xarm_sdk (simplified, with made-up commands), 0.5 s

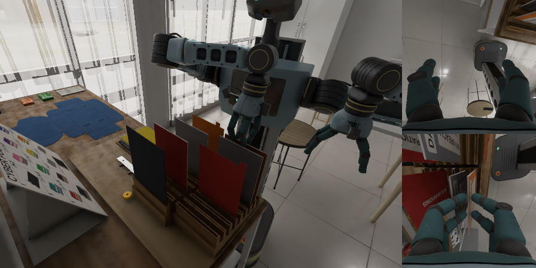R 365 59 242, 14 -3 -99, -98 17 -14, 7, tips 18 -12 131, 19 12 131, -19 12 131, -19 -12 131. L 273 299 233, 0 0 -100, 0 -100 0, 112, tips 19 66 131, 19 -66 131, -19 -66 131, -19 66 131. Base. Camera 854 209 576, -72 -42 -55, -53 85 5
right.set_servo_cartesian([365.3, 59.4, 242.2, -172.1, -0.3, -100.1])
right.set_gripper_position(53)
right.move_thumb(18.5, -11.5, 130.9)
right.move_index(18.6, 11.7, 130.7)
right.move_middle(-18.6, 11.7, 130.9)
right.move_ring(-18.6, -11.9, 130.8)
left.set_servo_cartesian([273.2, 299.0, 233.4, -180.0, 0.1, 0.0])
left.set_gripper_position(850)
left.move_thumb(18.6, 66.1, 131.0)
left.move_index(18.6, -66.1, 131.0)
left.move_middle(-18.6, -66.1, 131.0)
left.move_ring(-18.6, 66.1, 131.0)
base.move(0.0, 0.0, 0.0)

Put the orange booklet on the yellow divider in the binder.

right.set_servo_cartesian([365.5, 60.2, 231.6, -172.0, -0.1, -100.1])
right.set_gripper_position(55)
right.move_thumb(18.5, -10.8, 130.3)
right.move_index(18.6, 11.3, 130.7)
right.move_middle(-18.6, 11.3, 130.8)
right.move_ring(-18.6, -11.4, 130.8)
left.set_servo_cartesian([273.1, 299.2, 233.3, -180.0, 0.1, 0.0])
base.move(0.2, 0.1, 0.0)
